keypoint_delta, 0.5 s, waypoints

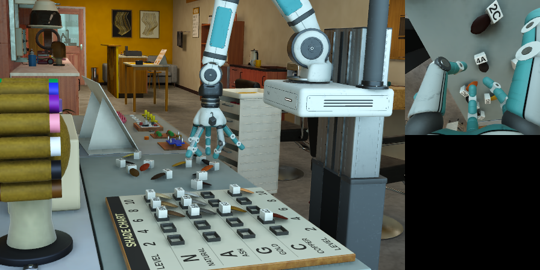R 29 348 1574, 0 100 -1, -64 1 77, 46, tips 0 -31 146, 113 -36 129, 18 25 147, -18 25 147, -111 -36 131. Base. Camera 433, 0 18 98, 100 -2 0

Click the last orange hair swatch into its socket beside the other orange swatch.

R519520608504500500497499506t500500500i500500500m499500500r500500500l498499498 B500500500
